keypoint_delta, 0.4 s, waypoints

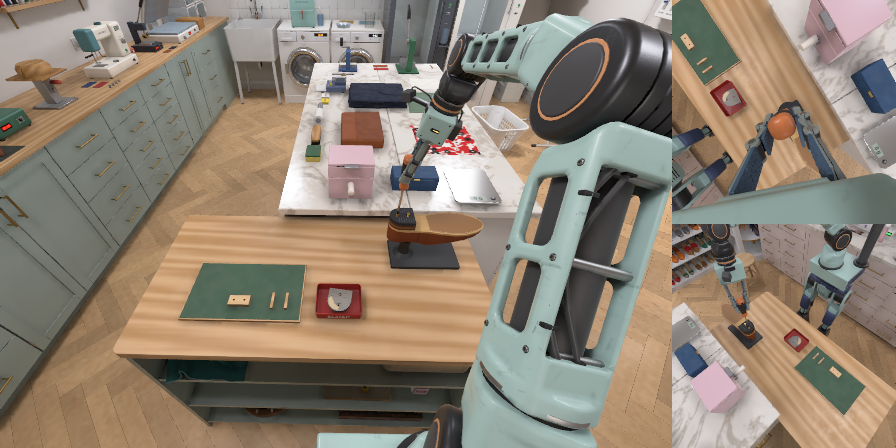R 183 425 633, -22 96 15, 34 -7 94, 32. Base. Camera 765, 0 69 72, 100 0 0

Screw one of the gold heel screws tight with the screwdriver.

R474505482541496576545501490 B500500500
